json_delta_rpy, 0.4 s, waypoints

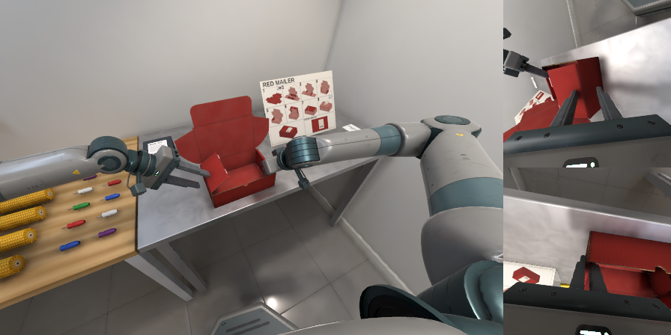R 588 -206 47, 61 11 -79, -18 98 -1, 9. L 564 46 85, 17 -68 -71, -8 71 -70, 47. Base. Camera 135 -21 531, 69 -18 -70, -26 -97 0

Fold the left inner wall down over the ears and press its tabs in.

{"right": {"position": {"x": 0.1, "y": 1.4, "z": 0.0}, "rotation": {"roll": 0.1, "pitch": 0.1, "yaw": 0.0}, "grip": 0.05}, "left": {"position": {"x": -1.2, "y": -23.5, "z": 1.5}, "rotation": {"roll": 12.8, "pitch": -5.9, "yaw": 1.5}}, "base": {"forward": -0.1, "left": 0.0, "turn_left": 0.0}}
